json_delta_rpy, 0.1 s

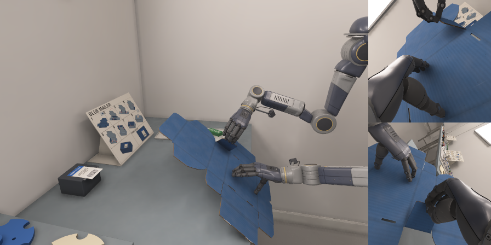R 528 -78 960, 44 13 -89, 5 98 17, 0, tips 17 51 117, 20 59 123, 4 63 123, -12 65 122, -28 67 109. L 464 37 839, 67 -1 -74, -74 1 -67, 96, tips 15 13 123, 21 -106 124, 4 -105 125, -13 -107 122, -28 -104 102. Base. Camera 482 865 1388, 25 -90 -35, -97 -26 -3

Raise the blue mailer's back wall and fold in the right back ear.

{"right": {"position": {"x": 0.8, "y": -2.6, "z": -1.2}, "rotation": {"roll": -1.1, "pitch": 4.9, "yaw": 0.3}, "thumb": {"thumb_x": -1.2, "thumb_y": -3.0, "thumb_z": 2.8}, "index": {"index_x": -0.4, "index_y": 1.9, "index_z": 1.7}, "middle": {"middle_x": 0.0, "middle_y": 0.8, "middle_z": 0.9}}, "left": {"position": {"x": 0.0, "y": 0.4, "z": 0.0}, "grip": 0.92, "middle": {"middle_x": 0.2, "middle_y": -2.1, "middle_z": -0.4}}}
